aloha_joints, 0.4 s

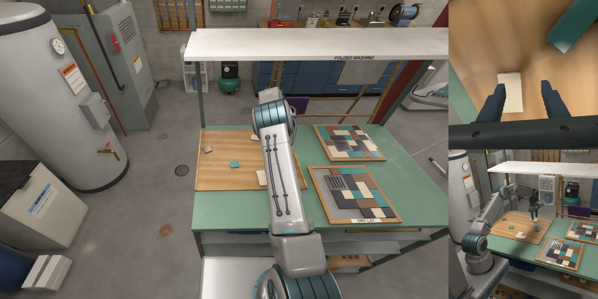R joints -8 62 -25 58 24 65 86, 733 -42 64, -1 0 -100, -98 19 1, 48. Torso joints 545. Base. Camera 4 151 717, 69 1 -72, 2 -100 0
[-0.134, 1.080, -0.432, 1.004, 0.415, 1.140, 1.493, 0.44, 0.545, 0.000, 0.000, 0.000]

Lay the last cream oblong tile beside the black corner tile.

[-0.127, 1.184, -0.430, 0.797, 0.427, 1.229, 1.595, 0.44, 0.545, 0.000, 0.000, 0.000]
